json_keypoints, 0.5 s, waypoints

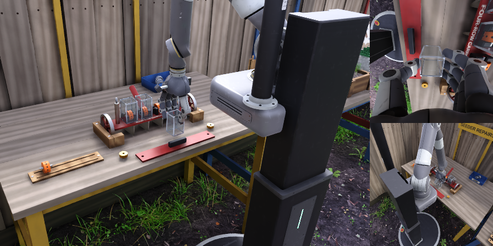R 408 133 102, 0 0 -100, 100 10 0, 48, tips 0 -36 176, 30 34 178, 0 35 178, -30 34 178. Base. Camera -634 756 719, 74 -48 -47, -52 -85 4
{"arm": {"points": [407.9, 132.5, 221.6, 374.6, 129.7, 101.5, 441.9, 136.4, 101.7], "thumb": [0.0, -35.7, 175.6], "index": [30.3, 34.3, 178.1], "middle": [0.0, 35.1, 177.9], "ring": [-30.3, 34.0, 177.7]}, "base": [0.0, 0.0, 0.000]}

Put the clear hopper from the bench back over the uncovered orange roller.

{"arm": {"points": [430.4, 134.0, 311.0, 404.0, 131.6, 191.1, 456.6, 136.8, 191.0], "thumb": [0.0, -23.8, 172.6], "index": [30.3, 26.9, 176.4], "middle": [0.0, 27.7, 176.1], "ring": [-30.3, 28.5, 176.7]}, "base": [0.1, 0.0, 0.000]}
